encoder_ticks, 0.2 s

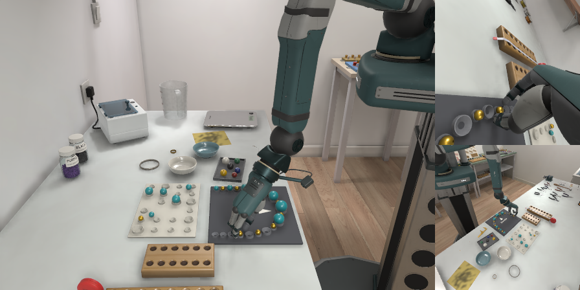R joints -54 65 111 -37 -20, 358 414 27, 22 -4 -97, 35 94 4, 9, tips 15 30 124, 15 65 126, 6 44 69. Torso joints 769. Camera 172 1036 570, 33 -83 -44, -93 -36 -1
1435,2792,3310,1621,1823,9,15,30,124,15,65,126,6,44,69,769

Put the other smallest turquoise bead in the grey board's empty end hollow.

1440,2772,3319,1634,1825,9,15,30,124,16,64,126,6,44,71,769
